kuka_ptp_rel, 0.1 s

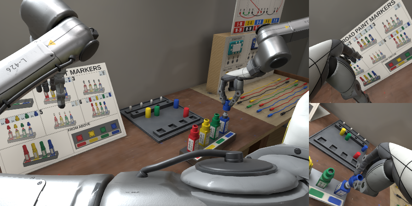R joints 116 99 -120 132 -115 49 -114, 477 -327 165, 3 0 -100, 100 1 3, 10, tips 16 37 134, 25 63 135, 7 63 135, -11 46 60. L joints 64 61 -39 123 61 -98 65, 635 227 274, 0 0 -100, -100 0 0, 104, tips 9 10 133, 25 -112 135, 7 -113 135, -11 -113 131. Torso joints 692. Base. Camera 41 371 530, 70 -56 -44, -61 -79 3

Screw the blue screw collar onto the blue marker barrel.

R: PTP_REL {A1 -0.34, A2 -0.30, A3 0.02, A4 0.23, A5 -0.64, A6 -0.06, A7 0.78}
R: GRIP(0.0)
